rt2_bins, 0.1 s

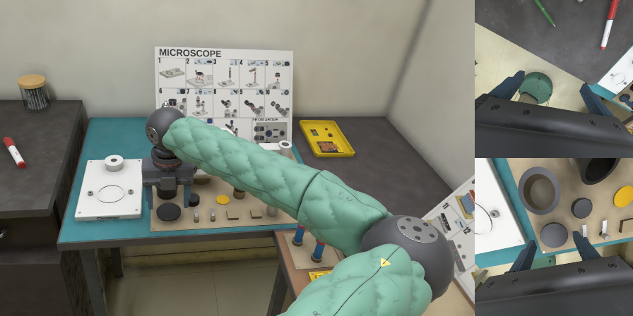R 781 -232 42, 0 0 -100, 23 -97 0, 72. L 671 238 255, 0 0 -100, 50 -87 0, 110. Camera 117 -381 680, 81 0 -59, 7 -99 10

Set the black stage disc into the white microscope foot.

0 128 128 124 128 128 128 88 128 128 128 128 128 128 0
